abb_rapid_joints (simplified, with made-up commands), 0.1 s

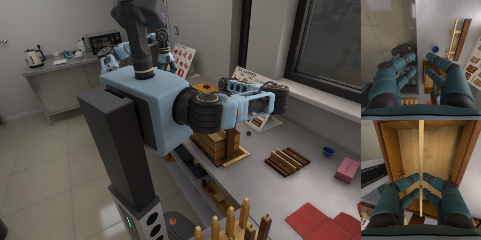R joints 82 24 -98 91 100 -81 83, 409 -36 140, -28 9 -96, 91 -30 -29, 0, tips 18 -7 130, 19 8 131, -19 8 131, -19 -8 130. L joints 104 71 -85 114 -78 105 25, 411 299 343, 0 0 -100, 94 -34 0, 20, tips 19 18 131, 19 -18 131, -19 -18 131, -19 18 131. Torso joints 782. Base. Camera -314 -538 753, 58 61 -54, 69 -72 -9
T_ROB_R: MoveAbsJ [82.3,24.2,-97.6,90.9,99.7,-80.7,83.3], v10, fine, tool0;
T_ROB_R: g_MoveTo 0.0;
T_ROB_R: Set_thumb [18.4,-7.1,129.7];
T_ROB_R: Set_index [18.6,8.0,130.5];
T_ROB_R: Set_middle [-18.6,7.5,130.5];
T_ROB_R: Set_ring [-18.6,-7.6,130.4];
T_ROB_L: MoveAbsJ [104.5,71.0,-85.2,114.4,-77.9,104.6,25.1], v10, fine, tool0;
T_ROB_L: g_MoveTo 20.1;
T_ROB_L: Set_thumb [18.7,18.0,130.9];
T_ROB_L: Set_index [18.6,-18.2,130.9];
T_ROB_L: Set_middle [-18.6,-18.2,130.7];
T_ROB_L: Set_ring [-18.6,17.8,131.1];
Set_torso [781.6];
Set_base [0.0,0.0,0.0];

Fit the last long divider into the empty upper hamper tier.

T_ROB_R: MoveAbsJ [82.7,24.1,-98.1,91.5,98.3,-80.3,84.4], v30, fine, tool0;
T_ROB_R: Set_thumb [18.4,16.4,115.1];
T_ROB_R: Set_index [18.6,-29.8,101.0];
T_ROB_R: Set_middle [-18.6,-28.7,101.1];
T_ROB_R: Set_ring [-18.6,29.3,101.0];
T_ROB_L: g_MoveTo 19.9;
T_ROB_L: Set_index [18.6,-18.4,131.3];
T_ROB_L: Set_middle [-18.6,-18.2,130.8];
T_ROB_L: Set_ring [-18.6,18.4,131.2];
Set_base [0.0,-0.1,0.0];
